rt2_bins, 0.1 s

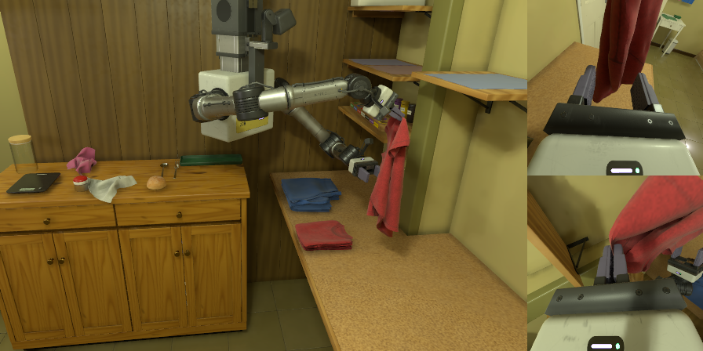R 729 -27 593, 59 61 -53, -34 -40 -85, 3. L 642 59 331, 86 -50 -11, -50 -86 0, 57. Base. Camera 1181 -1232 891, -59 71 -39, 76 65 2

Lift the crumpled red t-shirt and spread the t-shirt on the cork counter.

0 128 128 128 128 128 128 249 132 125 128 128 128 128 101 128 128 128
